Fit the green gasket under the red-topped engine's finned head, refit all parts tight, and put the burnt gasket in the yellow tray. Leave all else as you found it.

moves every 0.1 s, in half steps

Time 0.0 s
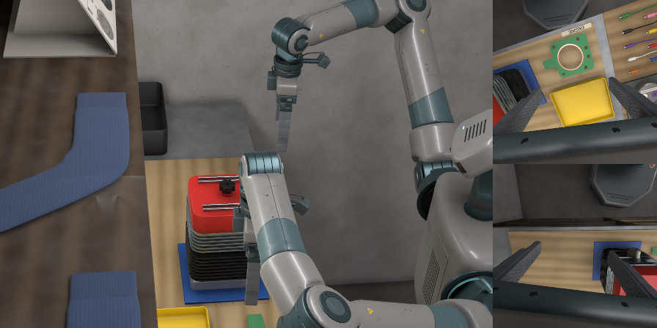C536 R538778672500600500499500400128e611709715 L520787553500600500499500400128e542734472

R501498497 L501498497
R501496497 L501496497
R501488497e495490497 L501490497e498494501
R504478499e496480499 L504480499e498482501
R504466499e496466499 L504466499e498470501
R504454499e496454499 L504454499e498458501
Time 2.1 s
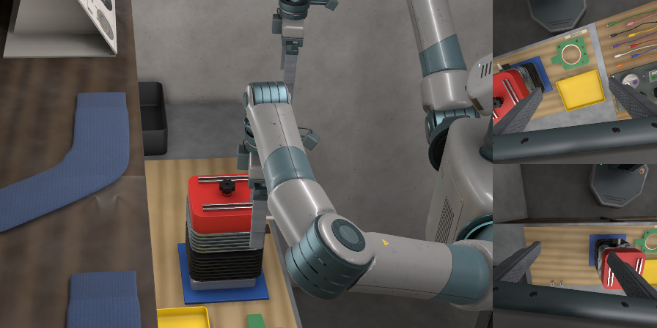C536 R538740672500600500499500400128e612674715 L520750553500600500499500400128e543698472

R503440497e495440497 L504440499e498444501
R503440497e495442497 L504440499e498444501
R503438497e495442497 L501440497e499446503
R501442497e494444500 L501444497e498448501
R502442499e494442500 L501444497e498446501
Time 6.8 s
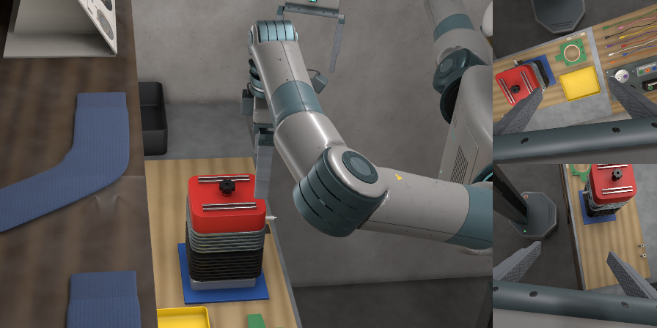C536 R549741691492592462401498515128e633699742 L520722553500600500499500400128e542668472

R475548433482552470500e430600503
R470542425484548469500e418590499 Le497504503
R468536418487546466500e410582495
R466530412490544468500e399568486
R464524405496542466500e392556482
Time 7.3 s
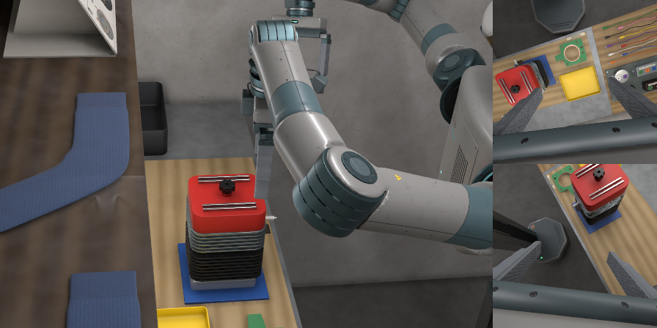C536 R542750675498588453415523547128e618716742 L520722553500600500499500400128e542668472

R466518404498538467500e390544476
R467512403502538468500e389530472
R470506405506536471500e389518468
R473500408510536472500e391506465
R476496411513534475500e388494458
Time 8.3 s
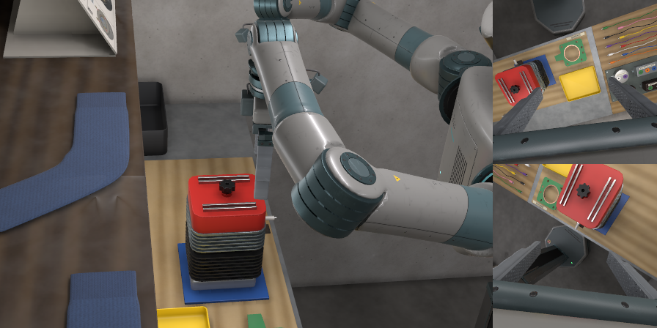C536 R532751642509594466457534584128e578717728 L520722553500600500499500400128e542669472

R488484441525532492500e424448451
R490484449525532494500e431450453
R492484454526532496500e437446453
R494484460525530499500e443442451
R493484464523528499500e450442453
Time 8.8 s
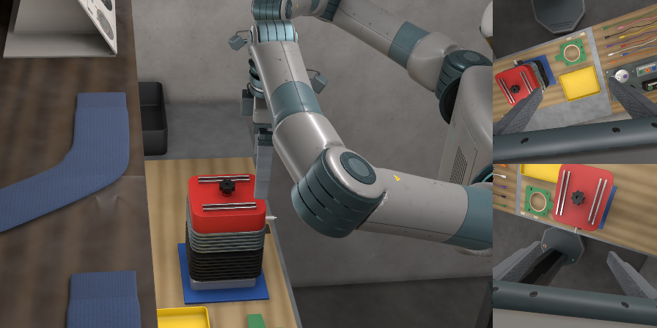C536 R529748633507598481477520595128e565706719 L520722553500600500499500400128e542668472

R495484470521526502500e457446457
R494484475520526502500e462450458
R495486478520524504500e467452462
R497488482518522505500e472456465
R498488486516518505500e478458469
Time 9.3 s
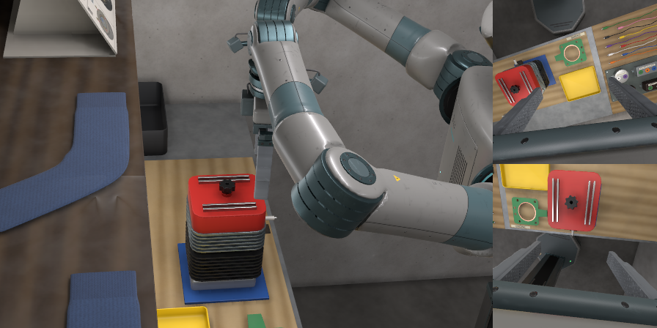C536 R528746629503600493493507600128e558696711 L520722553500600500499500400128e542668472

R498488488512516505500e481468472
R500490492510514505500e486470477
R500492494508510504500
R501494496507508502500
hold
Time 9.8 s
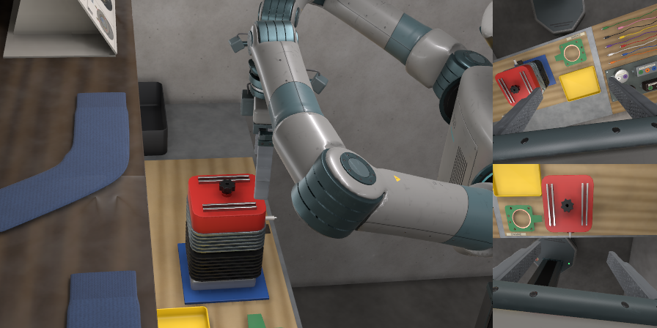C536 R527745628500600499501501600128e555690707 L520722552500600500499500400128e542668472

R501496497
hold
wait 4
R506496498
hold
hold
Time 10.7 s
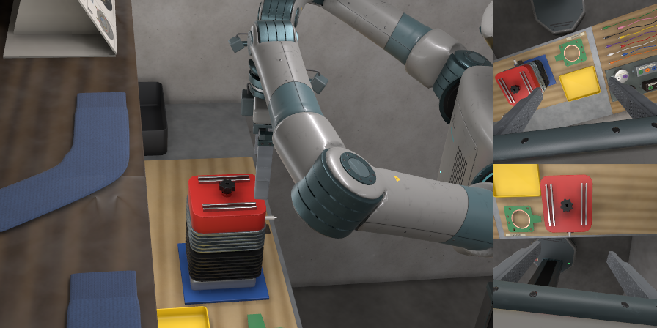C536 R527744627501600500502500600128e555690707 L520722552500600500499500400128e542668472

hold
hold
hold
B500494502
B501483506
B502469512
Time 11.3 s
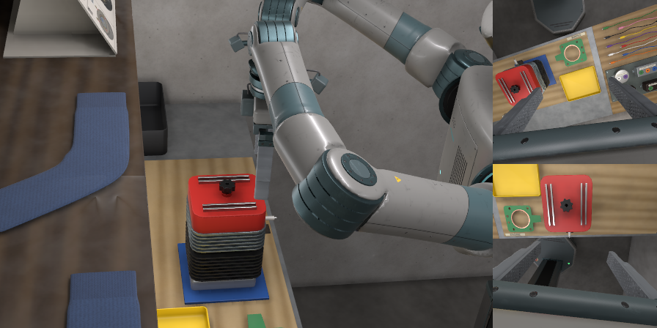C536 R527744628501600500501500600128e554690709 L520722553500600500499500400128e543668474

R503500510 B504457516
B504448519
B505441521
B505436523
B506434525
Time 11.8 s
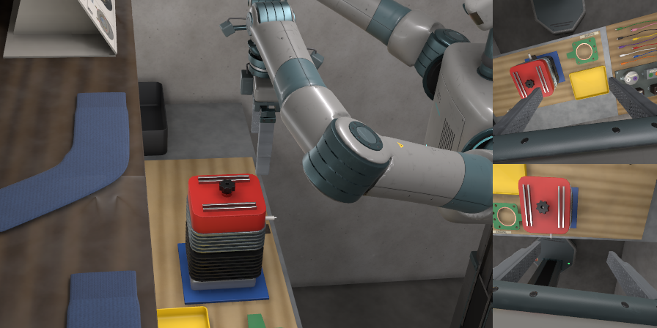C536 R521744648501600500495500600128e543690729 L519722573500600500506500400128e548668494

B506436525
B506441523
B505447519
B503455516
R505498493500500502500 B502465513
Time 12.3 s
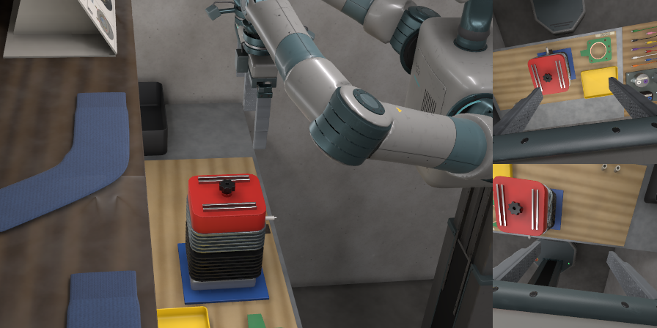C536 R513744668501600500487500599128e529690749 L517722593500600500514500401128e552668515

B501478509
B501491504
hold
R503496492
hold
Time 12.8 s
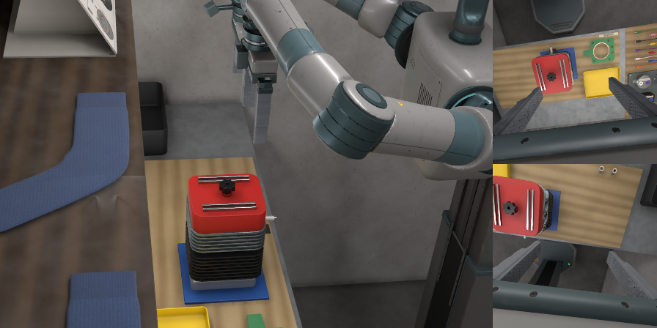C536 R512744669500600500485500599128e525689753 L517722594500600500515500401128e553669519

hold
hold
hold
hold
hold
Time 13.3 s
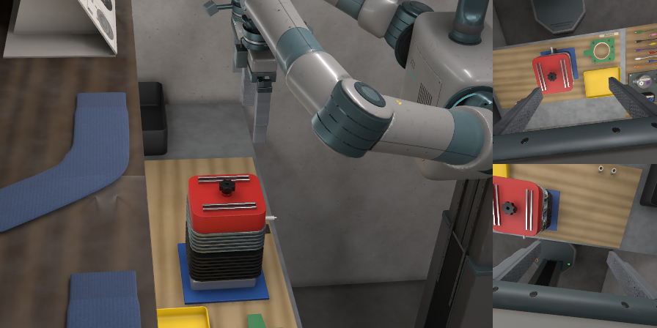C536 R512744671500600500485500599128e526689753 L517722596500600500515500401128e552668520

hold
E508505
E530516
E555530
E568537
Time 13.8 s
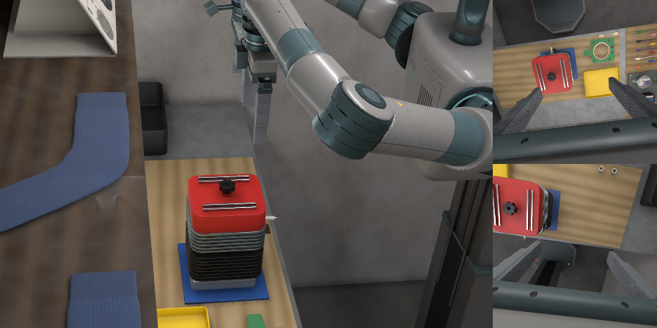C536 R512744670500600500485500599128e526689753 L517722595500600500515500401128e553668520

E557531
hold
hold
hold
hold
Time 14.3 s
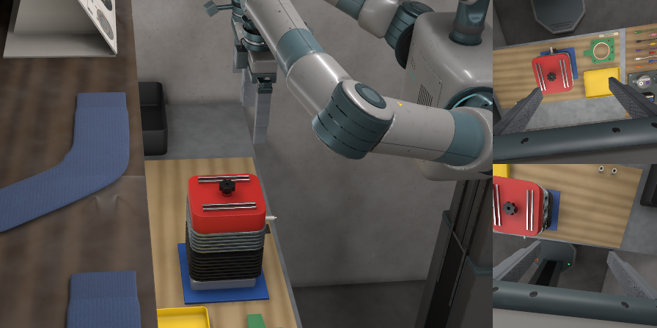C536 R512744670500600500485500599128e526689753 L517722595500600500515500401128e553668520

hold
hold
R503500496500502500460 L505500497500498500460
R501504482500508500460 L507510483500492500460
R500512464500516500460 L511526465500482500460
R497522431500534500461 L516548434500464500460
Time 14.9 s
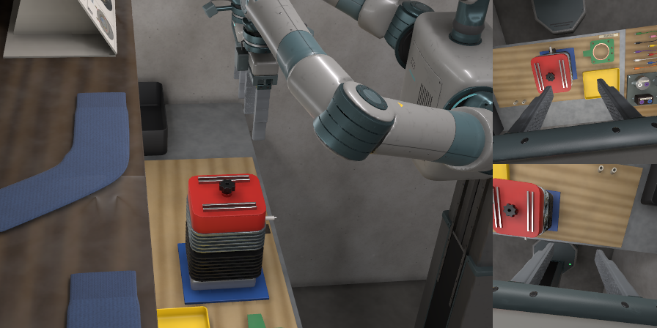C536 R512745669500600500488500599080e525689752 L517723594500600500519500402071e553669518

R495532402500552500500 L523570404500444500460
R493542372502576500500 L528588381500418500474e566546401
R492550353502594500500 L533598365500396500500e581550393
R492554345502606500500 L536604358500378500500e591552395
R492554345500608502500 L536606358500368500500e597560398
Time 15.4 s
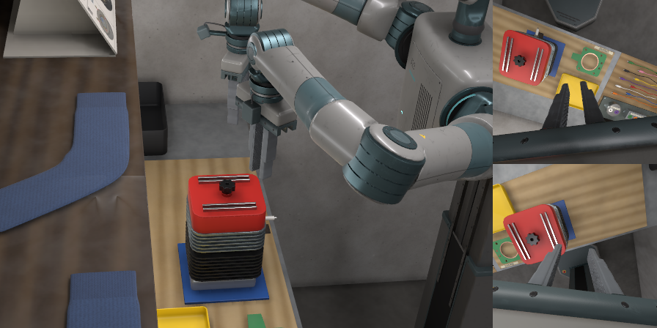C536 R510753646501600501536499593051e514689730 L522739572500600500566500425022e566677500

R492550357500598502500 L538608360500368500500e600566404
R493544373498584502500 L537606362500374500500e600568414
R495534402498562502500 L534600370500392500500e596566426
R497524429498542502500 L530590383498410500500
R498514459 L526570409498436500500
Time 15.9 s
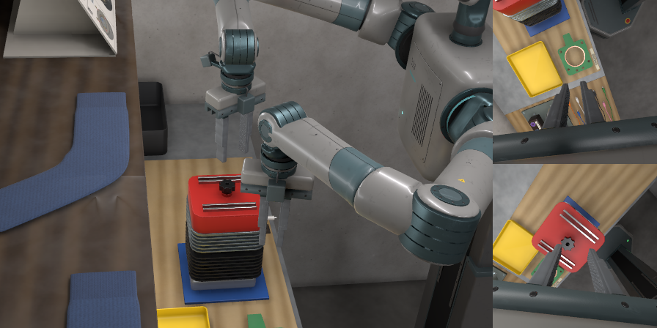C536 R508761622500600501579499562051e509690707 L528760545500600501600500495022e586690483

L520550434498458500500
L512528463498476502500
hold
hold
hold
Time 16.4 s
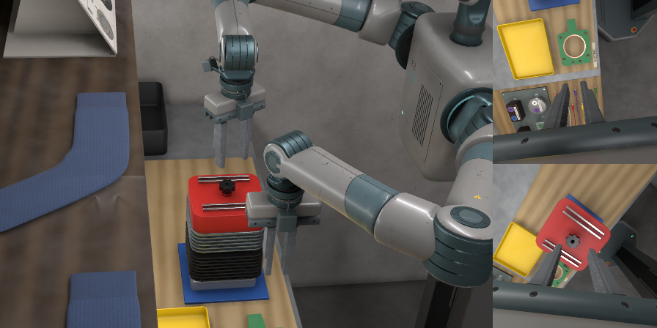C536 R508762619500600500581500558051e509690704 L530767537500600500599500515022e592695479

hold
hold
hold
R501498506 L503496505
hold
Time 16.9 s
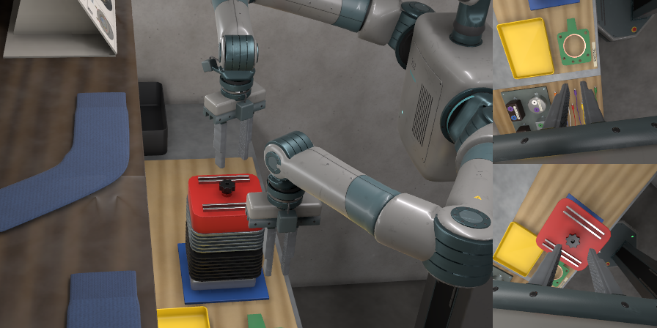C536 R508762619500600500581500558051e509690704 L530767537500600500599500515022e592695479

R501498508
L503496505
hold
hold
R502516500500506500500
R500536500500514500500
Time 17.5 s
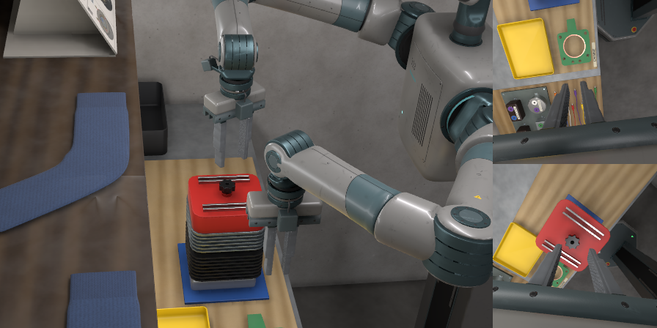C536 R507763620500600500581500558051e509690705 L530766537500600500599500515022e592695479

R496558499500526500500
R494570499500532500500
R494576499500530500500
R498576500500520500500
R500564500498512502500
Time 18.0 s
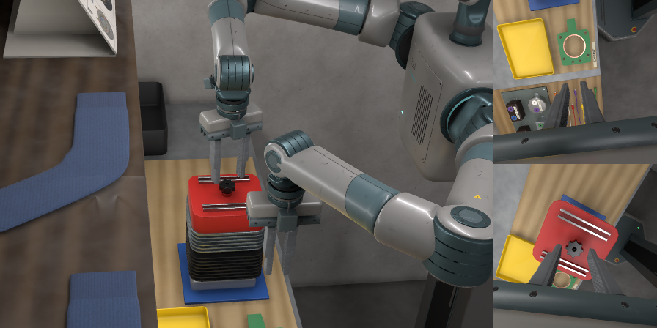C536 R506776619500600501590500543051e507698703 L530766537500600500599500515022e592695479

R502550502
R502528502
R502514502500500500460
R502504502500500500460
R502500502500500500460
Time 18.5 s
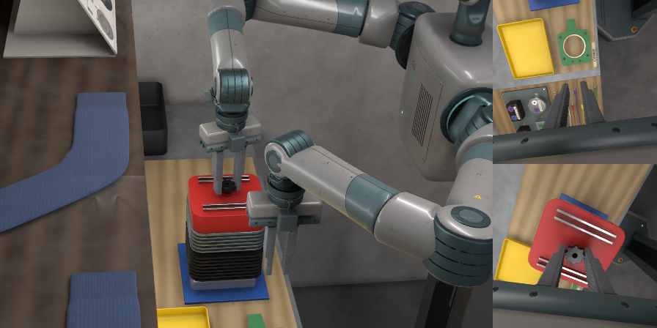C536 R506782619500600500591500541035e507702703 L530766537500600500599500515022e592695479

R502500502500500500490
R502500502500492500490
R502500502500454500490
R502500502500408500500e500500500
R502500502500370500500
R502500502500352500500
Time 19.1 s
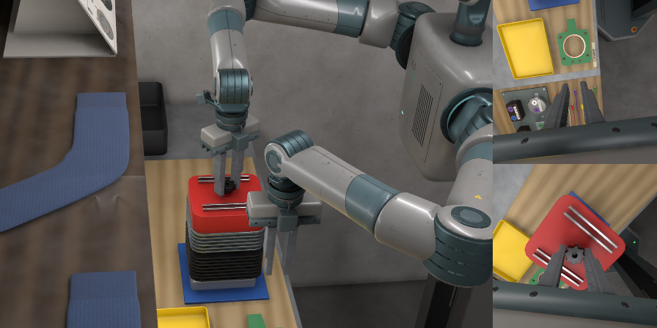C536 R506782619500600500571500570035e507702703 L530766537500600500599500515022e592695479

R502498502500346500500
R502498502498344500500
R502498502498344500500
R502498502498344500500
R502498502498344500500e500506502
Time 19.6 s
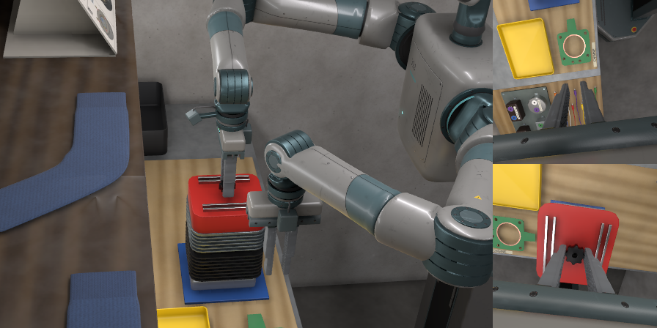C536 R506782619500600500476500597035e507704703 L530766537500600500599500515022e592695479

R502498502498344500500
R502498502498344500500
R502498502498344500500
R502498502498344500500
R502498502498344498500
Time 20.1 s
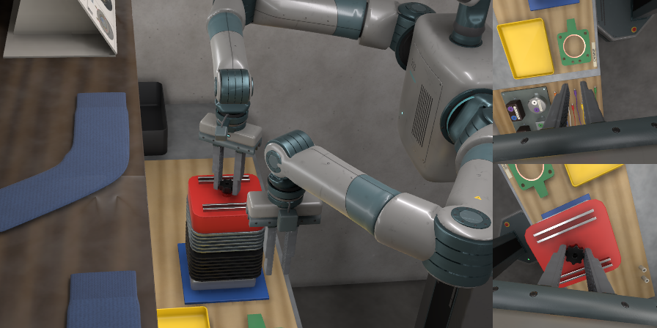C536 R506782619500600500404500528035e507705704 L530766537500600500599500515022e592695479

R502498502500344498500e499510496
R502498502500344498500
R502498502500344498500
R502498502500344498500e500504500
R502498502500342500500
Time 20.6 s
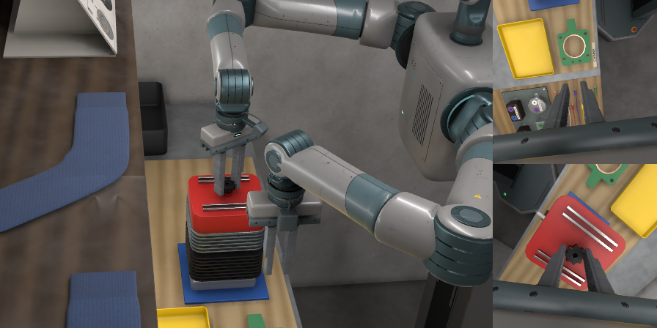C536 R506782619500600500427500432035e506706704 L530766537500600500599500515022e592695479

R502498502500342500500
R502498502500342500500
R502498502500344500500
R502498502500344500500e499506496
R502498502500344500500
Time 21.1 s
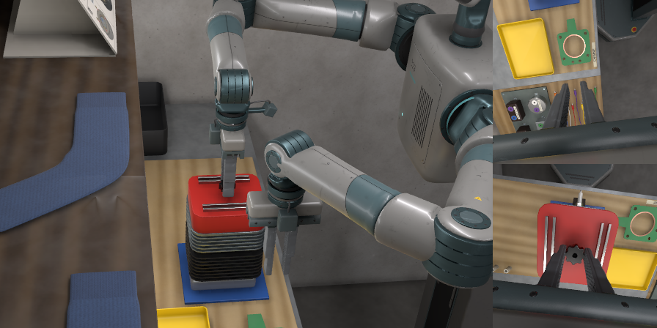C536 R506782619500600500522500403035e506708704 L530766537500600500599500515022e592695479

R502498502500344500500
R502498502500344500500
R502498502500346500500
R502498502500376500500
R502498502500422500500
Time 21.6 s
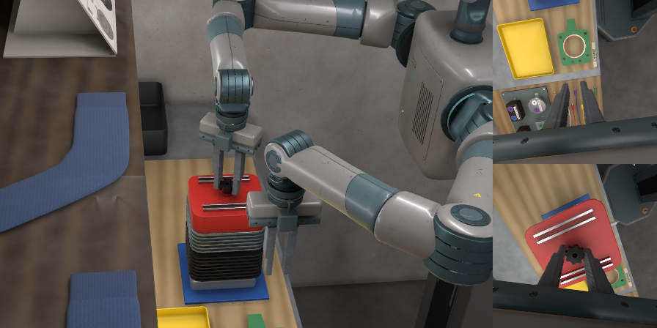C536 R506782619500600500595500467035e506708704 L530766537500600500599500515022e592694479

hold
hold
hold
hold
R502500502500546500510
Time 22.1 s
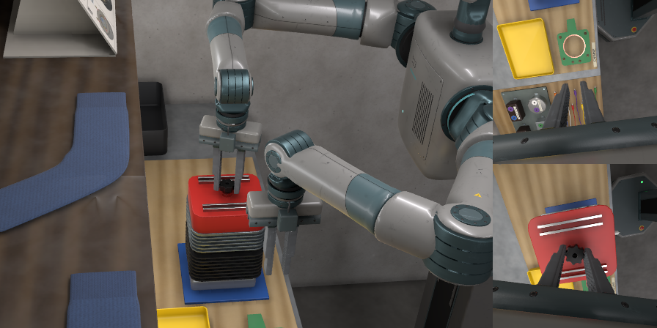C536 R506782619500600500598500483035e506708704 L530766537500600500599500515022e592694479

R502500502500592500500
R502500502500634500500
R502498502500650500500
R502498502500656500500
R502498502500658500500e500496500
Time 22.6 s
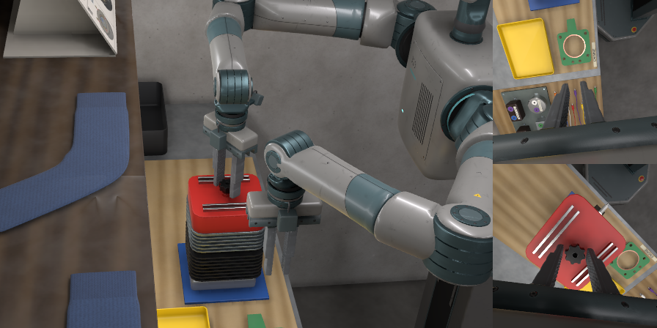C536 R506782619500600501559501419045e506709704 L530766537500600500599500515022e592694479

R504498503500658500500
R504498503500658500500
R504498503500658500500
R501498504500658500500
R501498504500658500500
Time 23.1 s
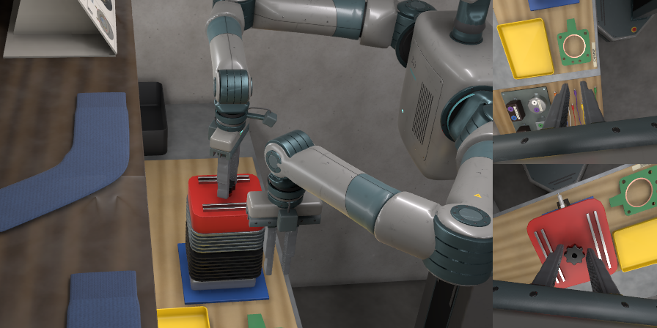C536 R506782619500600500468500405045e506708704 L530766537500600500599500515022e592694479

R501498504500658500500
R502498502500658500500
R502498502500660500500e500498500
R502498502500660500500
R504498503500658500500
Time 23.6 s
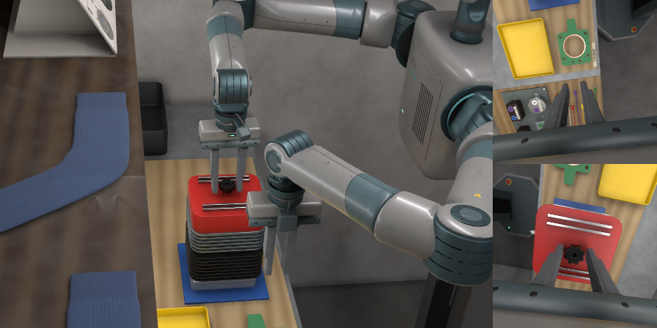C536 R506782619501600500400501492045e506708704 L530766537500600500599500515022e592694479

R504498503500658500500
R504498503502658500500
R502498502502658500500e500492498
R502498502502658500500
R502498502500658500500
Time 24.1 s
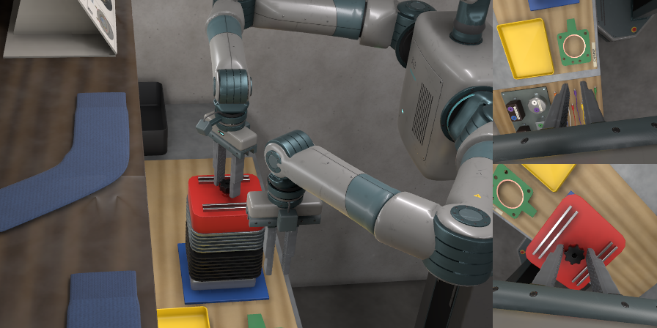C536 R506782619500600500444500583045e506707704 L530767537500600500599500515022e592694479

R502496502500658502500
R502498502500658500500
R502498502500658500500
R502500502500660500500
R504500503500652500500
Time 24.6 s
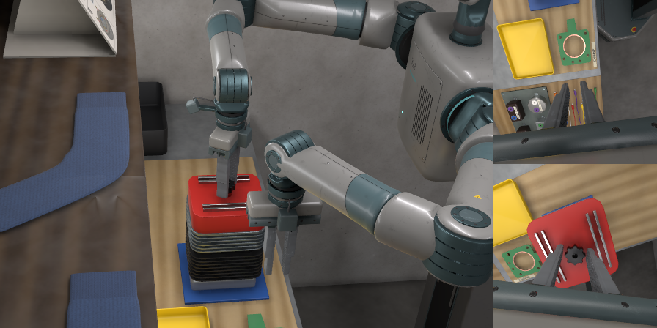C536 R506782619500600500534500594045e506707704 L530766537500600500599500515022e592695479

R504498503502612500500
R504498503500558500460
R502498502500480500460
R502498502500416500465
R502498502500372500500e499502496
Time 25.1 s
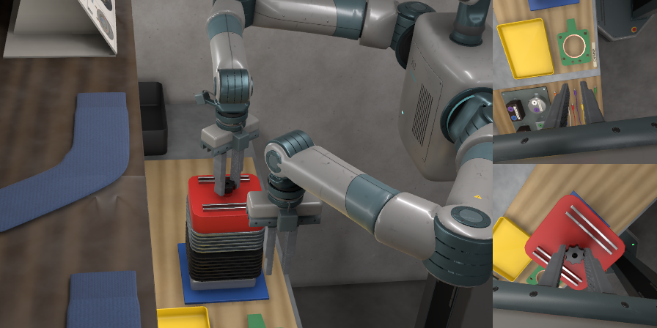C536 R506782619500600500569500572035e506707704 L530766537500600500599500515022e592695479

R502498502500352500500
R502498502500344500500
R502498502498342500500
R502498502498340500500
R502498502498340500500
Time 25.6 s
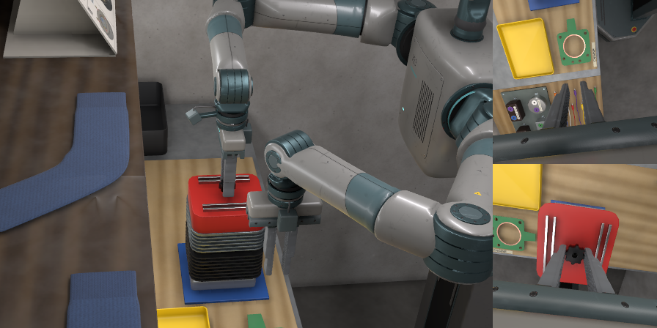C536 R506782619500600500476500597035e506707704 L530767537500600500599500515022e592693479

R502498502498340500500
R502498502498340500500
R502498502498340500500
R502498502498340500500e500502498
R502498502498340498500
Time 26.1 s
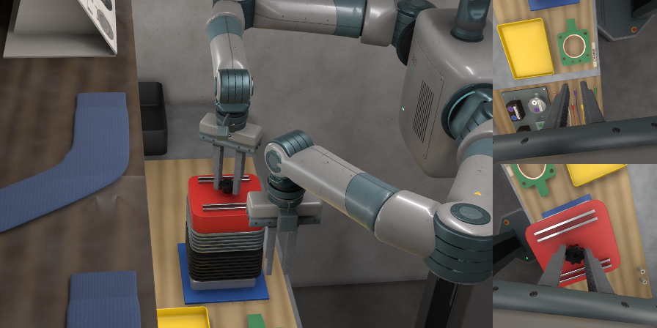C536 R506782619500600500403499525035e506708704 L530766537500600500599500515022e592693479

R502498502498342498500
R502498502500342498500
R502498502500342498500
R502498502500340498500e500500500
R502498502500340498500
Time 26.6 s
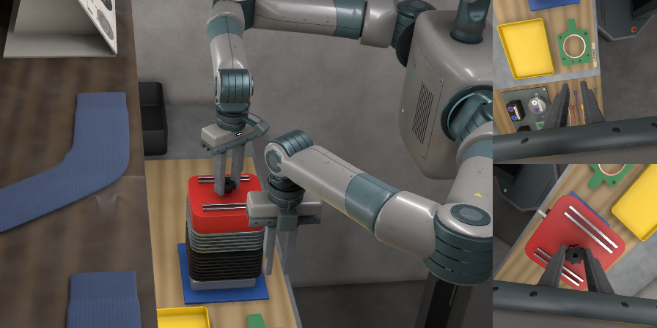C536 R506782619500600500430500428035e506708704 L530766537500600500599500515022e592694479

R502498502500340498500
R502498502500340500500
R502498502500340500500
R502498502500340500500
R502498502500340500500e499500496
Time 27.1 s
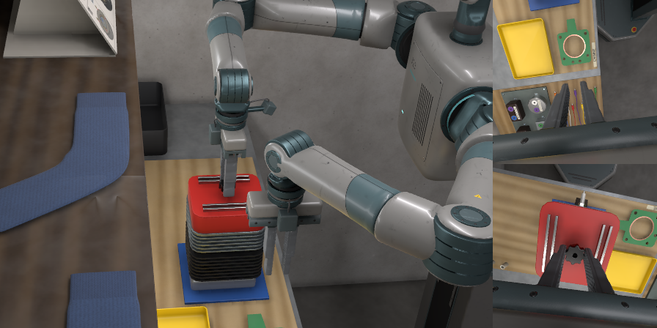C536 R506782619500600500529500404035e506709704 L530766537500600500599500515022e592694479

R502498502500340500500 Le496496501
R502498502500340500500
R502498502500348500500
R502498502500388500500e500496500
hold
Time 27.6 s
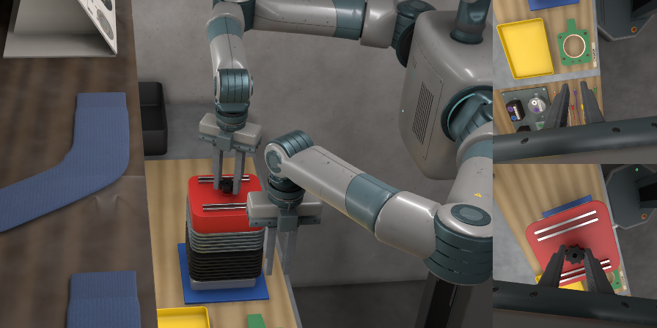C536 R506782619500600500594500467035e506709704 L530767537500600500599500515022e592694479

R502498502500472500500
hold
hold
hold
R502498502500546500510
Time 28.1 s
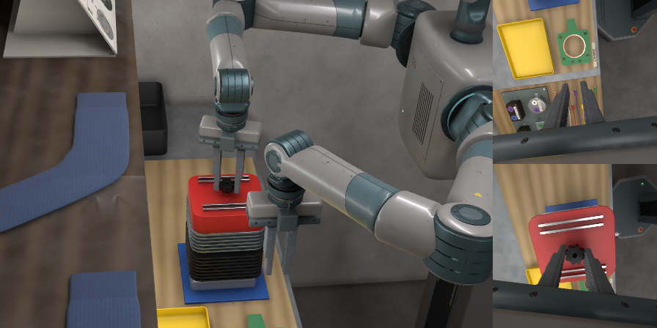C536 R506782619500600500599500486035e506708704 L530766537500600500599500515022e592694479

R502498502500594500500
R502498502500634500500
R501498504500652500500
R503498505500656500500
R503498505500658500500
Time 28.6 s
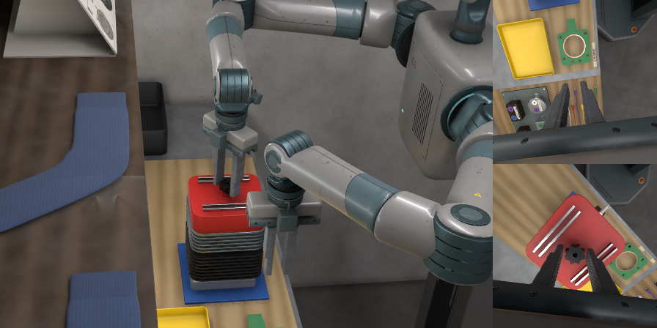C536 R506782619500600500561500421045e506709704 L530766537500600500599500515022e592694479

R504498503500658500500
R502498502500658500500e500494498
R502498502500658500500
R502498502500658500500
R502498502500658500500
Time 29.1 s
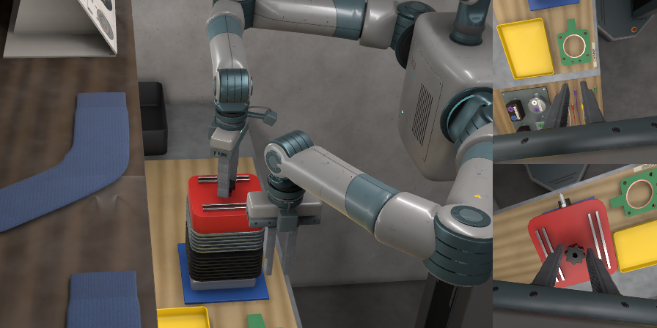C536 R506782619500600500461500408045e506708704 L530767537500600500599500515022e592694479

R502498502500658500500
R502498502500660500500
R504498503500660500500
R504498503500658500500
R504498503500658500500
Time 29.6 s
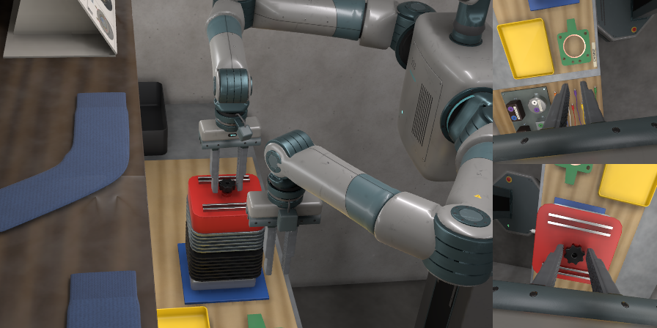C536 R506782619500600500401500489045e506708704 L530766537500600500599500515022e592694479

R502498502500658500500
R502498502500658500500
R502498502500658500500e500492500
R502498502500658500500
R502498502500658500500
